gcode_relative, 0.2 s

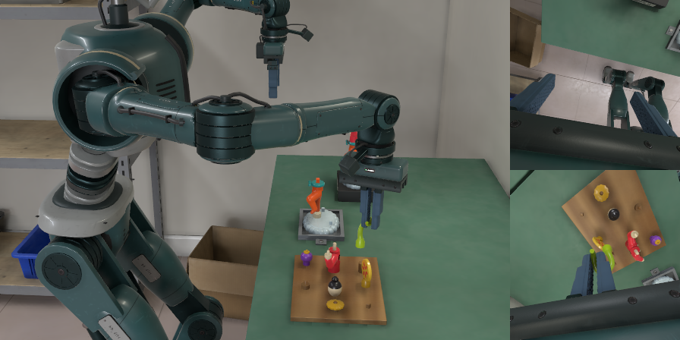R 529 -240 158, 0 -1 -100, -93 37 0, 7. L 325 343 252, 0 0 -100, 0 -100 0, 110. Base. Camera 413 -1366 702, -8 93 -37, 100 8 -1

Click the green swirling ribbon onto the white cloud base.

T1 G91 G1 X-7.3 Y44.4 Z7.0 A-0.1 B-0.1 C2.6 S0.0
